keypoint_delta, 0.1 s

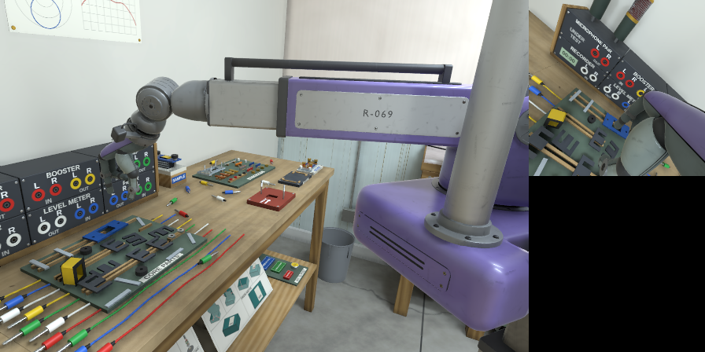R -292 277 674, 1 100 1, -89 0 45, 24, tips 15 18 122, 15 77 123, 6 37 87, -8 32 78, -18 32 70. Base. Camera 466, 2 32 95, 100 -5 0

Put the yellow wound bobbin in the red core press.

R461528467505500504490499491t500500500i500498500m500500500r500500500l500500501 B500500500
